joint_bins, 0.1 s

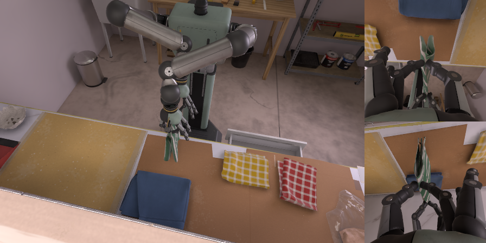R joints 127 13 -108 120 -70 5 106, 484 -21 1135, 37 0 -93, 0 100 0, 1, tips 0 -24 144, 23 88 141, 0 -5 144, -23 77 146. L joints 119 -3 -118 68 -73 35 -111, 606 -22 1137, 5 0 -100, 0 -100 0, 0, tips 0 9 143, 23 -78 145, 0 -9 143, -23 -78 145. Torso joints 806. Base. Camera 1174 148 1979, -59 -13 -79, -21 98 1

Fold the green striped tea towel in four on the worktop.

128 129 128 129 129 128 126 0 128 128 128 128 128 128 128 128 128 128 128 128 128 128 128 128 127 128 129 0 128 128 128 128 128 128 128 128 128 128 128 128 128 128 128 128
